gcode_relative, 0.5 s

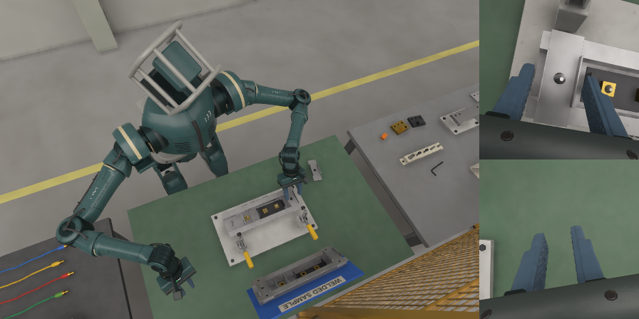R 530 -324 1016, 42 0 -91, 1 -100 1, 25. L 488 225 935, 48 -12 -87, -26 -97 -1, 50. Base. Camera 655 -239 2067, -34 30 -89, 61 79 3

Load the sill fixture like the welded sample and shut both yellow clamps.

T2 G91 G1 X-38.9 Y81.8 Z-8.8 A0.6 B1.9 C-5.0 S58.4
